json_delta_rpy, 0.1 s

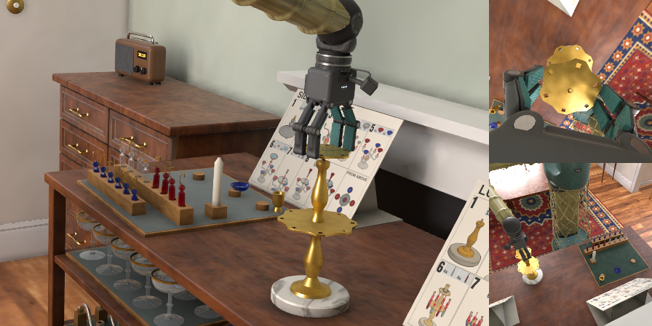R 743 -558 304, -1 0 -100, -95 -30 1, 95. Base. Camera -111 -1728 657, 49 83 -26, 87 -49 7

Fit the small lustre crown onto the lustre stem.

{"arm": {"position": {"x": 0.0, "y": 0.1, "z": -2.3}, "grip": 0.76}}
